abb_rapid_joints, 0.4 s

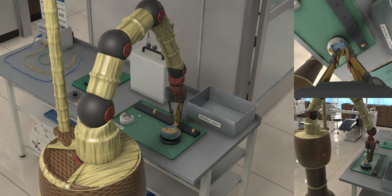R joints -29 33 36 83 -1 29 134, 543 283 105, 0 -1 -100, 97 -26 0, 18. Torso joints 418. Base. Camera -417 -1181 1355, 41 74 -54, 88 -48 0
MoveAbsJ [-29.0,33.1,35.8,82.6,-0.7,28.5,134.4], vmax, fine, tool0;
g_MoveTo 17.8;
Set_torso [418.2];
Set_base [0.0,0.0,0.0];

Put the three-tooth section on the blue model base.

MoveAbsJ [-29.0,34.0,36.0,82.1,-0.7,27.9,134.9], vmax, fine, tool0;
g_MoveTo 10.3;
Set_base [0.1,-0.2,0.0];
